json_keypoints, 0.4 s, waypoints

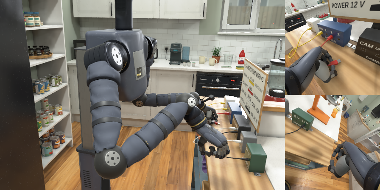R 451 -165 138, 0 0 -100, 100 0 0, 4, tips 18 33 106, 18 61 108, 6 43 74, -10 40 66, -22 39 59. L 439 471 -2, 42 -17 -89, -37 -93 0, 3, tips 18 -33 106, 18 -59 108, 7 -44 72, -10 -40 64, -21 -39 58. Base. Camera 452 -962 607, -30 91 -30, 95 32 1
{"right": {"points": [450.7, -164.5, 257.5, 438.8, -164.6, 137.5, 462.7, -164.7, 137.5], "thumb": [17.6, 33.2, 106.1], "index": [18.3, 60.9, 107.5], "middle": [6.2, 43.3, 74.1], "ring": [-9.7, 40.5, 65.6], "little": [-21.6, 39.4, 59.5]}, "left": {"points": [389.0, 491.0, 104.7, 435.0, 459.9, -2.4, 443.6, 481.6, -2.4], "thumb": [17.9, -32.8, 106.0], "index": [18.2, -58.6, 107.7], "middle": [6.6, -43.7, 71.9], "ring": [-10.1, -40.1, 64.3], "little": [-21.1, -39.4, 57.8]}, "base": [0.0, 0.0, 0.000]}

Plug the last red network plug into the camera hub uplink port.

{"right": {"points": [450.6, -164.5, 257.6, 438.8, -164.5, 137.6, 462.6, -164.6, 137.6], "thumb": [18.1, 32.9, 106.1], "index": [17.8, 61.3, 108.1], "middle": [6.2, 43.3, 74.0], "ring": [-9.7, 40.5, 65.7], "little": [-21.4, 39.2, 59.0]}, "left": {"points": [388.8, 491.0, 104.8, 435.3, 461.5, -2.3, 442.8, 480.1, -2.3], "thumb": [20.9, -58.8, 89.0], "index": [24.2, -34.6, 89.7], "middle": [6.6, -43.7, 67.4], "ring": [-10.1, -40.1, 61.3], "little": [-20.9, -39.4, 54.3]}, "base": [0.1, 0.0, 0.000]}
